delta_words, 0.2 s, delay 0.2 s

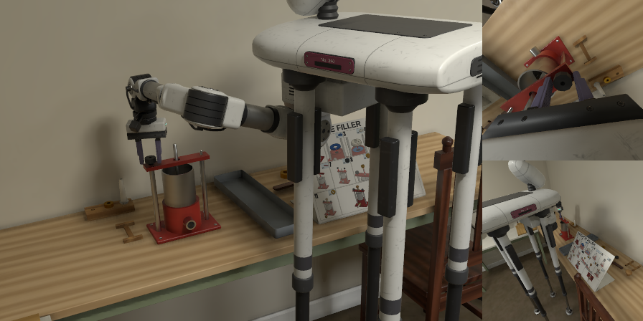R -304 639 1606, 0 100 0, -100 0 -3, 41. Base. Camera 894, -2 38 93, 100 5 0

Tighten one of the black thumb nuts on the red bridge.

R tipaway 0 close 21 B500500500
